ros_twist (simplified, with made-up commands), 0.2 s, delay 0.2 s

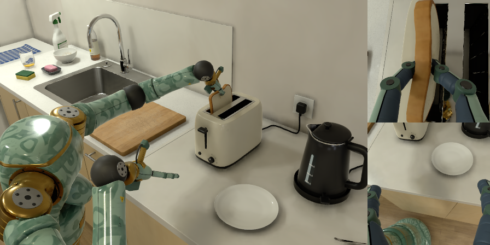R 299 -45 326, 44 71 -55, 85 -52 0, 83, tips 0 -50 96, 0 49 97. L 491 489 242, 36 54 -76, 72 -68 -14, 0, tips 0 3 98, 0 -8 100. Camera 382 -709 849, -2 86 -52, 100 -1 -5

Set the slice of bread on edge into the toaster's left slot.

right_twist: {linear: {x: 0.000, y: 0.000, z: 0.000}, angular: {x: 0.00, y: 0.00, z: 0.00}}
right_gripper: {position: 0.083}
right_thumb: {thumb_x: 0.000, thumb_y: 0.000, thumb_z: 0.000}
right_index: {index_x: 0.000, index_y: 0.000, index_z: 0.000}
left_twist: {linear: {x: -0.001, y: 0.000, z: -0.040}, angular: {x: 0.02, y: -0.01, z: 0.01}}
left_gripper: {position: 0.000}
left_thumb: {thumb_x: 0.000, thumb_y: 0.023, thumb_z: 0.008}
left_index: {index_x: 0.000, index_y: -0.024, index_z: 0.008}
